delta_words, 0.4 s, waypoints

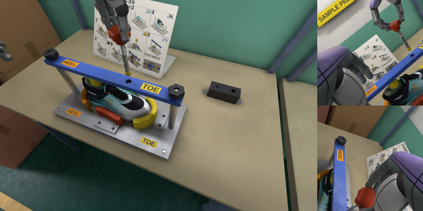R -83 149 297, -1 100 1, -60 -1 80, 38, tips 15 19 124, 21 72 125, 4 73 126, -13 66 121. L -310 175 207, 19 94 28, -54 34 -77, 55, tips 15 -12 125, 21 -82 126, 4 -82 125, -13 -82 122. Base. Head 0 54. Camera 492, 0 81 58, 100 0 0

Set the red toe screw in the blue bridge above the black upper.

R left 3 down 13 ccw 1 close 15t503527493i499481495m500490497r500500500 L up 1 tipaway 0 close 1t500500500i499499500m500499500r500500500 B500500500
